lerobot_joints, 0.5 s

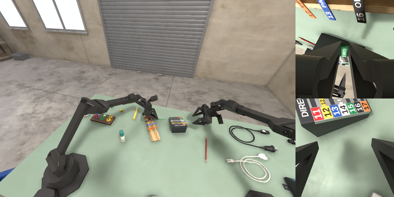R joints 20 24 91 40 56 96, 490 -197 83, 4 58 -81, 99 -10 -2, 66. L joints 29 45 67 55 64 -73, 486 56 51, -18 -75 -64, 94 6 -34, 8. Camera -76 16 680, 77 15 -63, 19 -98 0
{"right_j1.pos": 20.2, "right_j2.pos": 24.2, "right_j3.pos": 91.0, "right_j4.pos": 39.8, "right_j5.pos": 55.6, "right_j6.pos": 95.8, "right_grip.pos": 100, "left_j1.pos": 29.5, "left_j2.pos": 45.4, "left_j3.pos": 67.1, "left_j4.pos": 55.4, "left_j5.pos": 64.0, "left_j6.pos": -72.7, "left_grip.pos": 12}

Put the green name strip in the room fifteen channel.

{"right_j1.pos": 20.2, "right_j2.pos": 24.2, "right_j3.pos": 91.0, "right_j4.pos": 39.8, "right_j5.pos": 55.6, "right_j6.pos": 95.8, "right_grip.pos": 100, "left_j1.pos": 31.0, "left_j2.pos": 48.4, "left_j3.pos": 62.5, "left_j4.pos": 55.4, "left_j5.pos": 64.6, "left_j6.pos": -70.8, "left_grip.pos": 5}
